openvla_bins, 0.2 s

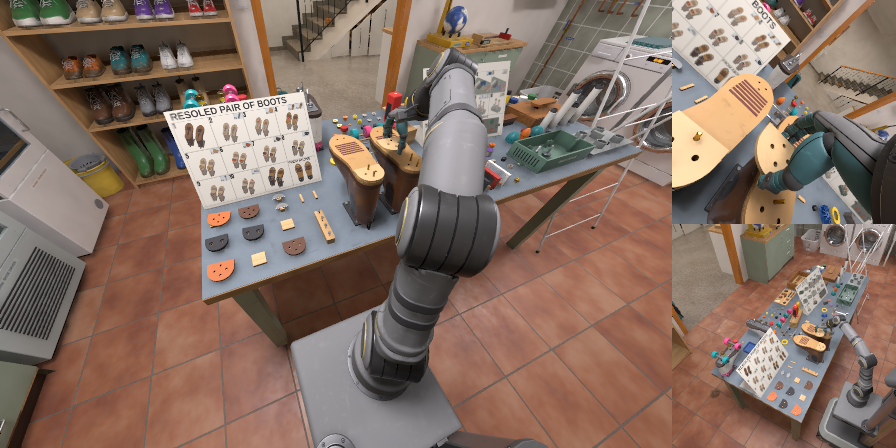R 152 -214 595, 0 63 78, -33 -74 59, 54, tips 13 6 105, 18 72 105, 3 72 105. Base. Head -22 50. Camera 553, 0 -64 -77

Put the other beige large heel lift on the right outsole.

154 138 123 128 125 125 124 128 128 128 128 128 128 128 128 128 128 128 128 128 128
